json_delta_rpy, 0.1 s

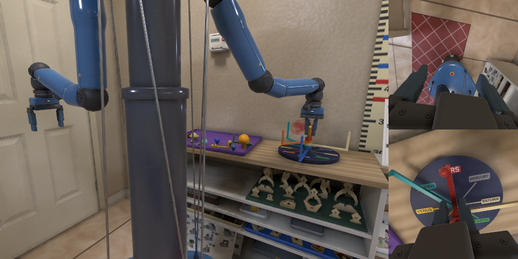R 214 -741 100, 0 0 -100, -70 -72 0, 22. L 279 451 166, 2 3 -100, 76 -65 0, 94. Base. Camera -702 -29 339, 97 -15 -21, -15 -99 -1

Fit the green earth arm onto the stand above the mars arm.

{"right": {"position": {"x": 6.1, "y": 8.9, "z": 2.8}, "rotation": {"roll": 0.0, "pitch": 0.0, "yaw": 3.3}}}
